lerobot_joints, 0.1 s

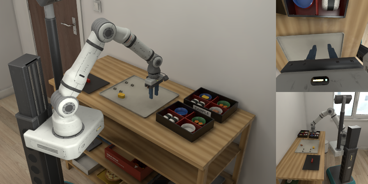R joints -55 30 104 -1 46 72, 364 431 102, 1 0 -100, -29 -96 0, 38. Torso joints 516. Base. Camera 911 -1049 1073, -34 78 -52, 92 40 0
{"j1.pos": -55.0, "j2.pos": 30.0, "j3.pos": 103.8, "j4.pos": -0.7, "j5.pos": 45.9, "j6.pos": 72.3, "grip.pos": 35, "t1.pos": 516.0, "forward.pos": 0.0, "left.pos": 0.0, "turn_left.pos": 0.0}

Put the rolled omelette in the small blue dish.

{"j1.pos": -62.1, "j2.pos": 27.3, "j3.pos": 108.5, "j4.pos": -0.3, "j5.pos": 44.3, "j6.pos": 77.7, "grip.pos": 35, "t1.pos": 516.0, "forward.pos": 0.0, "left.pos": 0.0, "turn_left.pos": 0.0}
